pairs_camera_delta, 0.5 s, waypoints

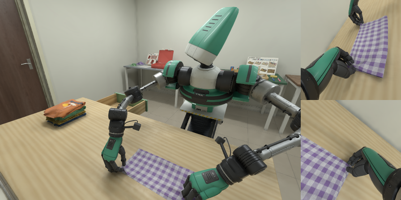R -121 280 585, 24 83 50, -47 55 -68, 8, tips 15 35 125, 21 58 125, 4 59 125, -13 58 122, -28 60 109. L 147 326 475, -13 88 45, 99 7 15, 14, tips 15 -32 124, 21 -61 125, 4 -62 125, -13 -62 121, -28 -63 109. Base. Camera 1286, -1 -92 -38

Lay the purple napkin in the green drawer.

R: position x=-7 y=-14 z=-16 rotation rx=-0.9 ry=-1.5 rz=-0.1 grip=+17 thumb thumb_x=+0 thumb_y=-10 thumb_z=+0 index index_x=+0 index_y=+10 index_z=+0 middle middle_x=+0 middle_y=+9 middle_z=+0 ring ring_x=+0 ring_y=+10 ring_z=+0 little little_x=+0 little_y=+11 little_z=+0 | L: position x=-2 y=-16 z=-11 rotation rx=-0.2 ry=+1.1 rz=-0.1 grip=+9 thumb thumb_x=+0 thumb_y=+4 thumb_z=+0 index index_x=+0 index_y=-5 index_z=+0 middle middle_x=+0 middle_y=-4 middle_z=+0 ring ring_x=+0 ring_y=-5 ring_z=+0 little little_x=+0 little_y=-5 little_z=+0 | base forward=+0 left=+0 turn_left=+0.0
